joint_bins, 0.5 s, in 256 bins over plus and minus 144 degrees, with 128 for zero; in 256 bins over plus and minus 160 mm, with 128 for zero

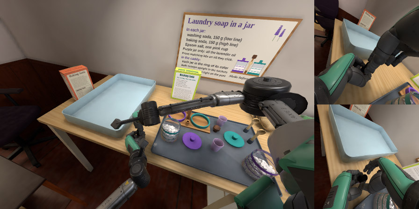R joints 92 51 -101 125 41 -73 85, 463 -112 78, 0 0 -100, 100 -1 0, 33, tips 14 23 124, 24 71 126, 6 71 125, -10 40 66, -22 39 60. L joints 27 11 -70 99 -45 -67 152, 473 -123 33, 63 -68 -38, -73 -68 1, 0, tips 17 -37 122, 17 -52 122, 6 -46 61, -10 -43 56, -22 -41 51. Torso joints 243. Base. Head -24 33. Camera 136 -36 506, 69 -34 -63, -40 -91 5

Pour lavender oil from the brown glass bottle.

128 128 128 128 128 128 128 49 129 134 128 128 119 127 128 122 128 128 128 128 128 128 128 128 128 128 128 128 128 128 0 128 128 128 128 128 128 128 128 128 128 128 128 128 128 128 128 128 128 128 128 128
